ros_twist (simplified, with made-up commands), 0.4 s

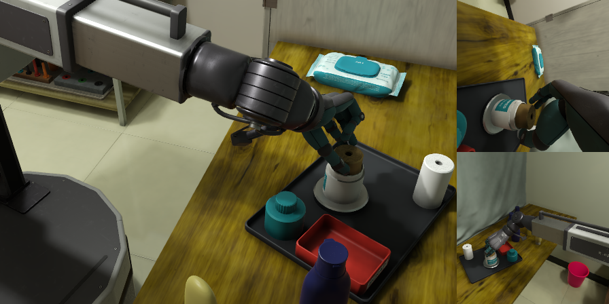R 743 194 100, 58 17 -79, -27 96 1, 50, tips 15 15 122, 24 81 123, 6 79 123, -9 31 78, -18 32 70. Base. Camera 908 -462 651, -38 66 -65, 87 50 0

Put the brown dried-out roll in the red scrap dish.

twist: {linear: {x: 0.003, y: 0.004, z: 0.000}, angular: {x: 0.00, y: 0.00, z: 0.04}}
gripper: {position: 0.038}
thumb: {thumb_x: 0.000, thumb_y: 0.007, thumb_z: 0.000}
index: {index_x: 0.000, index_y: -0.025, index_z: -0.001}
middle: {middle_x: 0.000, middle_y: 0.001, middle_z: 0.001}
ring: {ring_x: 0.000, ring_y: 0.000, ring_z: 0.000}
little: {little_x: -0.001, little_y: 0.000, little_z: 0.003}
cmd_vel: {linear: {x: 0.000, y: 0.000}, angular: {z: 0.000}}
